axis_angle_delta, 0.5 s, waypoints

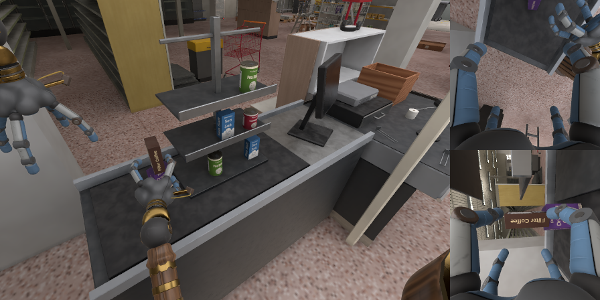R 738 107 232, 99 4 -12, -12 70 -71, 125, tips 0 -72 179, 72 0 179, 0 72 178, -72 0 178. L 698 356 442, 0 0 -100, 0 -100 0, 195, tips 0 110 179, 110 0 179, 0 -110 179, -110 0 179. Camera 119 -15 799, 76 -18 -62, -23 -97 0

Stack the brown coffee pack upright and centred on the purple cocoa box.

right position: -0.8 -0.1 0.2; rotation: -0.03 0.48 -0.88 0.3; gripper: 12.5; thumb: 0.0 0.0 0.0; index: 0.0 0.0 0.0; middle: 0.0 0.0 0.0; ring: 0.0 0.0 0.0
left position: 0.0 0.0 0.0; rotation: 0.64 -0.76 0.08 0.1
